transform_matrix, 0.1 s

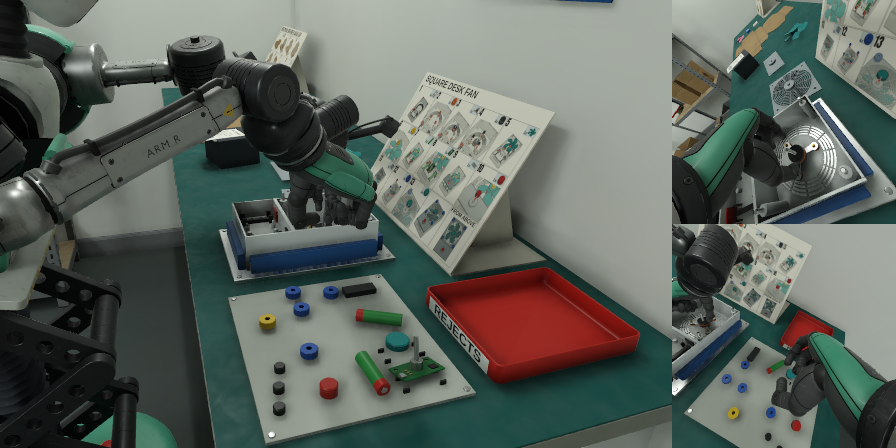R 462 -301 165, -4 30 -95, 99 11 -1, 11, tips 17 29 106, 18 65 107, 7 43 74, -10 40 66, -22 39 60. L 540 -25 62, 3 2 -100, 1 -100 -2, 28, tips 15 -17 124, 15 -76 125, 7 -44 74, -10 -40 66, -21 -39 60. Base. Camera 288 -856 433, 29 86 -42, 95 -31 2
right matrix: -0.102 0.994 -0.041 0.462 0.949 0.109 0.296 -0.301 0.298 -0.009 -0.954 0.165; gripper: 0.011; thumb: 0.017 0.029 0.106; index: 0.018 0.065 0.107; middle: 0.007 0.043 0.074; ring: -0.010 0.040 0.066; little: -0.022 0.039 0.060
left matrix: 0.999 0.010 0.034 0.540 0.010 -1.000 0.016 -0.025 0.034 -0.016 -0.999 0.062; gripper: 0.028; thumb: 0.015 -0.017 0.124; index: 0.015 -0.076 0.125; middle: 0.007 -0.044 0.074; ring: -0.010 -0.040 0.066; little: -0.021 -0.039 0.060
base: 0.000 0.000 0.000

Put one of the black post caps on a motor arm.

right matrix: -0.156 0.987 -0.035 0.452 0.959 0.160 0.236 -0.312 0.239 0.003 -0.971 0.147; gripper: 0.012; thumb: 0.017 0.028 0.106; index: 0.018 0.067 0.107; little: -0.022 0.039 0.059
left matrix: 0.997 -0.067 0.049 0.537 -0.067 -0.998 0.009 -0.013 0.048 -0.012 -0.999 0.075; middle: 0.007 -0.044 0.073
